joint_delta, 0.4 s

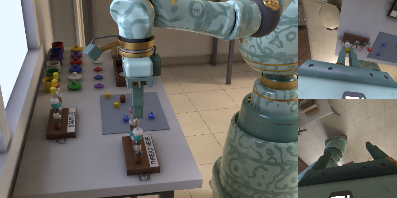R joints 1 120 20 136 -88 90 -157, 334 -307 276, 0 0 -100, 0 -100 0, 110. L joints 66 55 -24 50 98 -130 33, 510 616 144, 1 0 -100, 12 -99 0, 12. Torso joints 283. Camera 501 1329 520, -2 -90 -44, -100 2 -1

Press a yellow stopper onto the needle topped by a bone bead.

L493499501499493511493488
